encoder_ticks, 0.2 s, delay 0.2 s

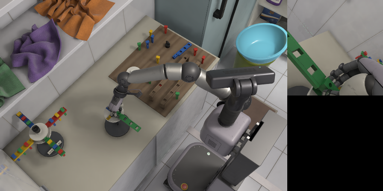R joints 129 -18 33 56 22 -56 -70, 493 217 984, -4 2 -100, -5 100 2, 10, tips 12 28 104, 20 51 105, 3 50 105, -8 36 46. Torso joints 701. Base. Camera -22 568 2282, 33 -34 -88, -77 -63 -4
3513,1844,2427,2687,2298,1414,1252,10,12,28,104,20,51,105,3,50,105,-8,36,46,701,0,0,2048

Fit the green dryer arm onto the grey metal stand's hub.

3501,1865,2462,2705,2249,1442,1267,0,14,53,94,17,38,100,4,37,98,-8,36,46,702,0,0,2048
